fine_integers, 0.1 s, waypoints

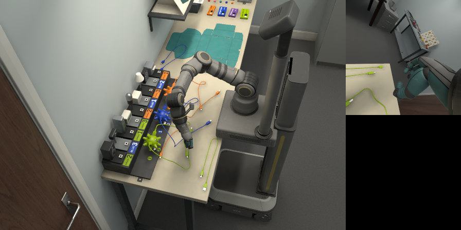R 265 407 225, 6 2 -100, -62 79 -2, 16, tips 14 20 91, 14 59 92, 5 37 62. Base. Camera -6 1250 1491, 23 -60 -77, -96 -28 -7
26512,40748,22532,-10083,29113,53,1589,1395,1957,9060,1424,5922,9184,532,3689,6234,0,0,0

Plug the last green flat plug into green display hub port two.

21520,43977,21041,-14166,26720,839,1612,1404,1915,9113,1402,5904,9222,456,3688,6242,-16,3,0
